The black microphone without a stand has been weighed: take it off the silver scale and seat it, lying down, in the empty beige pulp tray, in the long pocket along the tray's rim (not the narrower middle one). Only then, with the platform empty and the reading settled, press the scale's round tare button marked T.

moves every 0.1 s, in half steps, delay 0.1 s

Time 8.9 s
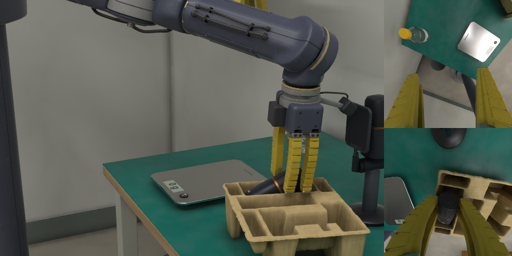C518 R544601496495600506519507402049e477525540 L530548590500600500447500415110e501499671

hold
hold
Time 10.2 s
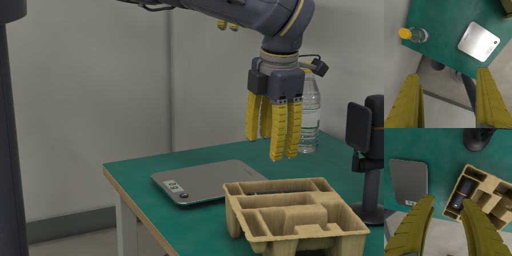C518 R533586505495598518554517418061e480516559 L530548590500600500447500415110e501499671

R465488530522446496500
R467488532522446496500
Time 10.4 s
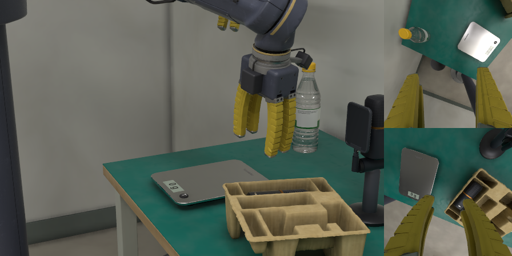C518 R530585508494597522566521428061e480512560 L530548590500600500447500415110e501499671

R467492530521444494500
R465496530521444494500
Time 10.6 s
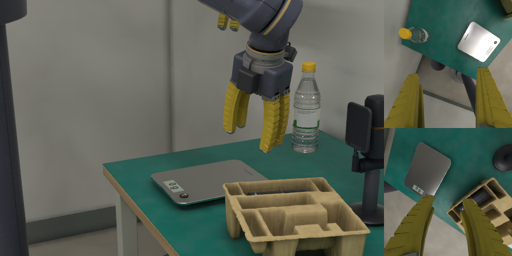C518 R527584511491596528580524445061e481509561 L530548590500600500447500415110e501499671

R462498529521444494500
R464500528521444494500
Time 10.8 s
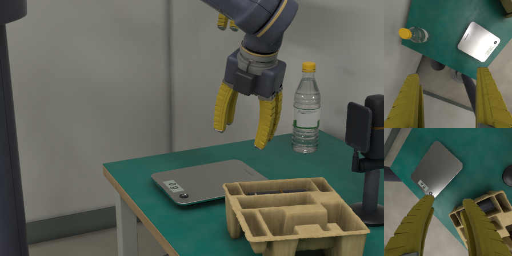C518 R523584514487594533590525464061e481506562 L530548590500600500447500415110e501499671

R464502528522446496500
R464504528522446496500
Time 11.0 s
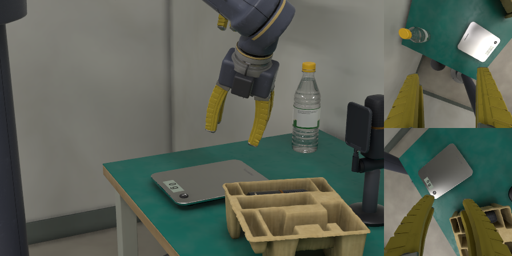C518 R519584517482591537595525485061e481504561 L530548590500600500447500415110e501499671

R466506528521444494500
R466510528521444494500
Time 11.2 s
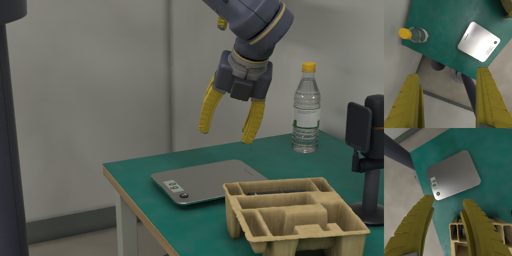C518 R514585521475588540597523512061e481502561 L530548590500600500447500415110e501499671

R466512528519446495500
R466516526519446495500
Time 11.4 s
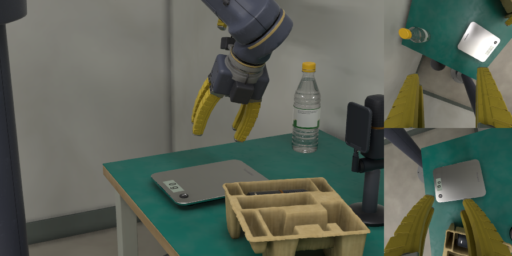C518 R511587523470586541594520527061e482501562 L530548590500600500447500415110e501499671

R468516525521446494500e500488500
R469520525521446494500e499492498
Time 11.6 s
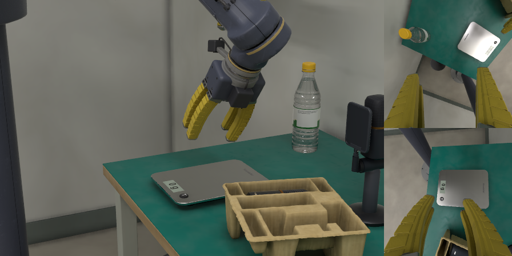C518 R507589526462583540585513552061e482500562 L530548590500600500447500415110e501499671

R471524522519446495500e501498502
R473528522519446495500
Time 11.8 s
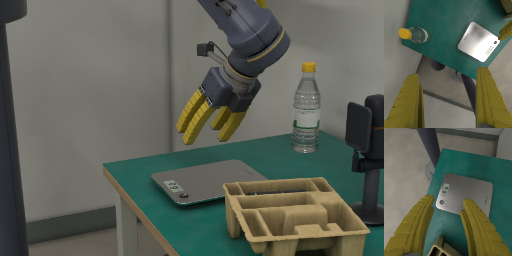C518 R504591528457582539576509564061e482499562 L530548590500600500447500415110e501499671

R474530519521446492500
R476536519521446492500
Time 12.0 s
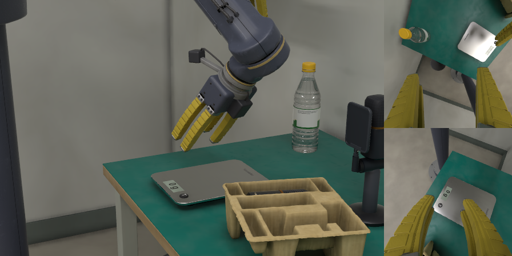C518 R502594530452580536561502579061e482500563 L530548590500600500447500415110e501499671

R478542518519448495500
R479556516514458496500
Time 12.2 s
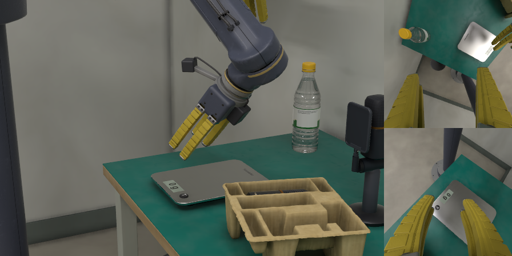C518 R499598532447579532545494589061e481502564 L530548590500600500447500415110e501499671

R481566513510472497500
R486562510506486498500
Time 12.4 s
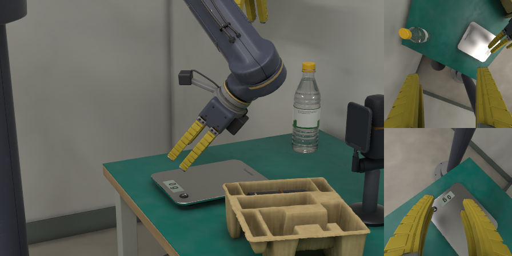C518 R497606534444578528534490593061e481507564 L530548590500600500447500415110e501499671

R495546504
R500524500
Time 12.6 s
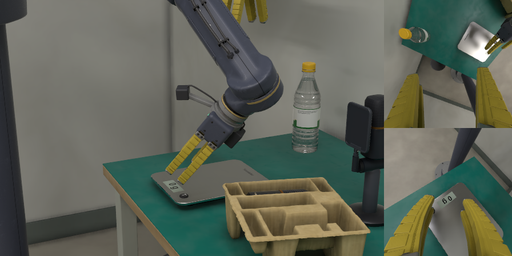C518 R496611534444578528532489594061e480511564 L530548590500600500447500415110e501499671

R500510500
hold
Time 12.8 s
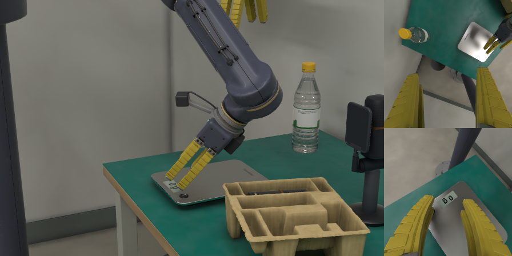C518 R496612534444578528532489594061e480512563 L530548590500600500447500415110e501499671

hold
hold
R502506501
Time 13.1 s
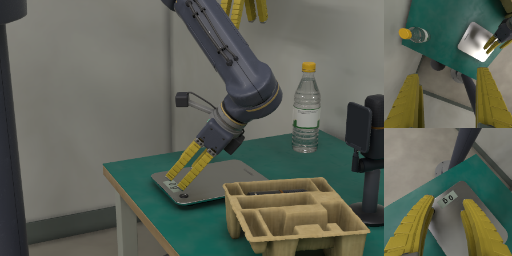C518 R496612534444578528532489594061e480512563 L530548590500600500447500415110e501499671

R502512501499500498500
R502516501
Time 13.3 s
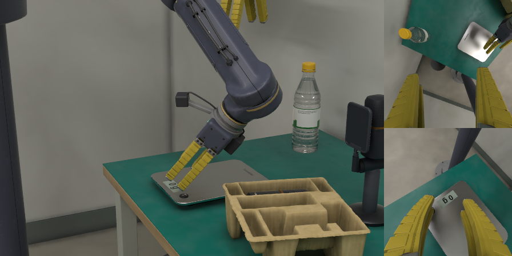C518 R497613534444578528532489594061e480513563 L530548590500600500447500415110e501499671

R500516500
R500516500
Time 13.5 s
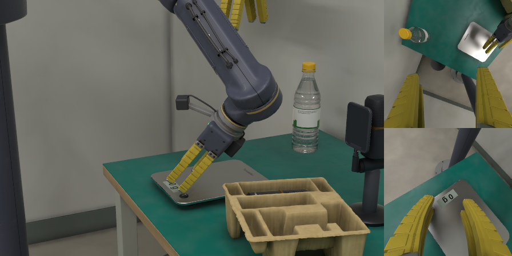C518 R497614534445578528532489594061e480514563 L530548590500600500447500415110e501499671

R500512500
hold
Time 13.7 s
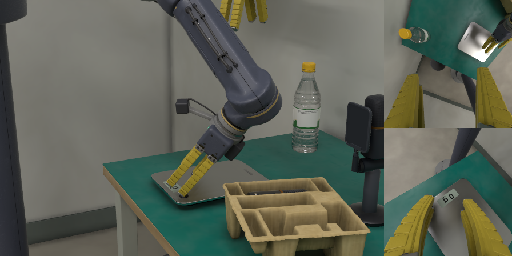C518 R497616534445578528532489594061e480516563 L530548590500600500447500415110e501499671

hold
R502478499500500500500
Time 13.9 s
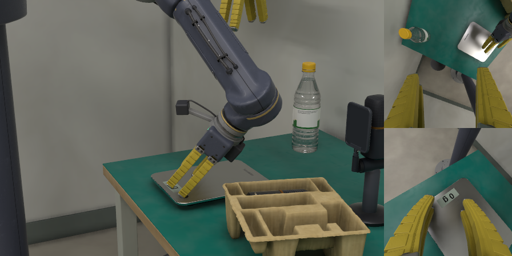C518 R497616534445579528533490594060e480516563 L530548590500600500447500415110e501499671

R502452499
R506430500
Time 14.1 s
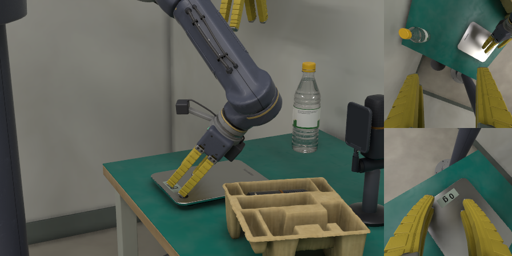C518 R497613534445579528533490594061e480512564 L530548590500600500447500415110e501499671

R508422498
R512426497
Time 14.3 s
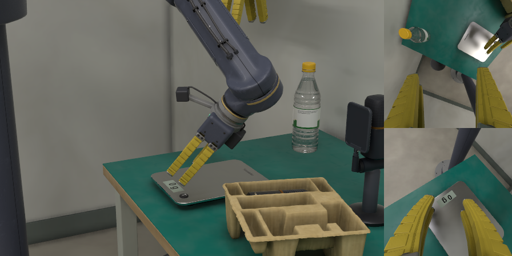C518 R498605534445579528533490594061e481505566 L530548590500600500447500415110e501499671

R512438497
R512456497
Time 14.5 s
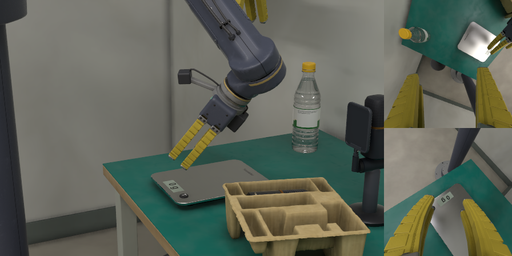C518 R499598534445579528533490594061e481500567 L530548590500600500447500415110e501499671

R510468497
R506484498
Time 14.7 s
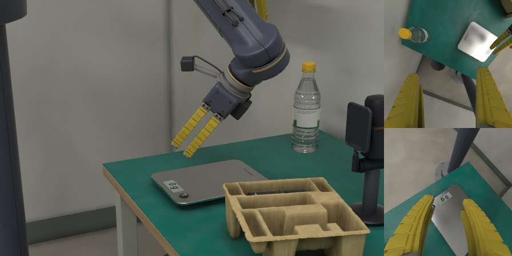C518 R500593533445579528533490594061e481498567 L530548590500600500447500415110e501499671

hold
hold
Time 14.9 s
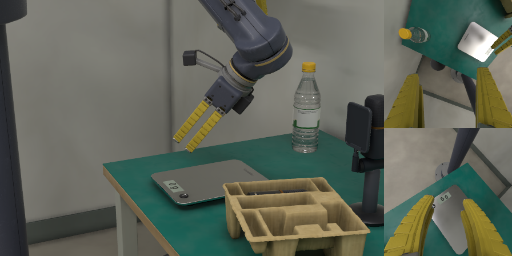C518 R501592533445579528532490594061e481498566 L530548590500600500447500415110e501499671

hold
hold
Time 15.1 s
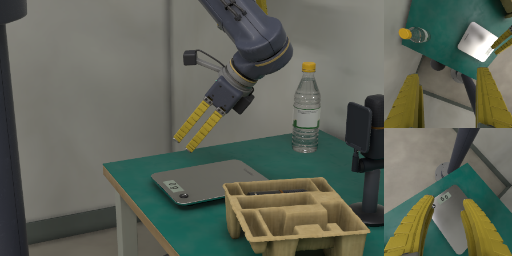C518 R501592533445579528533490594061e481498566 L530548590500600500447500415110e501499671

hold
hold
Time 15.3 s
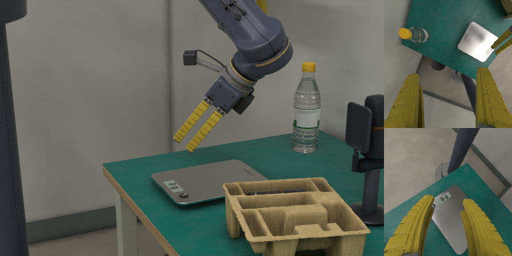C518 R501592533445578528533490594061e481498566 L530548590500600500447500415110e501499671

hold
hold
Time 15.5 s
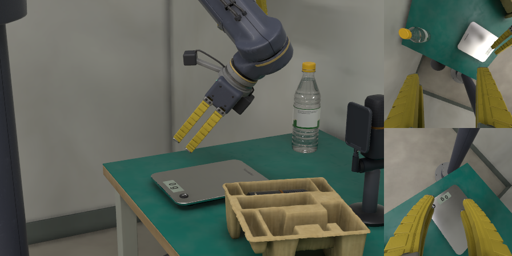C518 R501592533445578528533490594061e481498566 L530548590500600500447500415110e501499671

hold
hold
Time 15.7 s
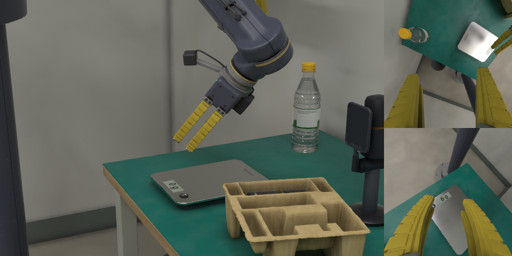C518 R501592533445578528533490594061e481498566 L530548590500600500447500415110e501499671

done
